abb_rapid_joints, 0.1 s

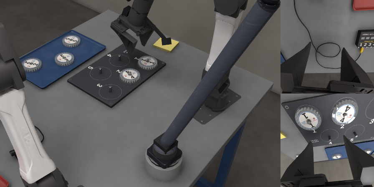R joints 13 0 110 51 89 1, 358 -226 95, 30 9 -95, -22 97 3, 75. L joints 1 26 75 81 89 -4, 398 294 111, -3 -2 -100, 9 100 -2, 75. Camera -387 476 793, 54 -52 -66, -67 -74 4
T_ROB_R: MoveAbsJ [13.1,0.2,110.0,51.5,88.7,0.6], vmax, fine, tool0;
T_ROB_R: g_MoveTo 75.0;
T_ROB_L: MoveAbsJ [0.9,26.5,74.6,80.8,88.7,-4.3], vmax, fine, tool0;
T_ROB_L: g_MoveTo 75.0;

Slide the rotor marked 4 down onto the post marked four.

T_ROB_R: MoveAbsJ [18.9,-6.9,120.5,41.6,89.1,0.3], vmax, fine, tool0;
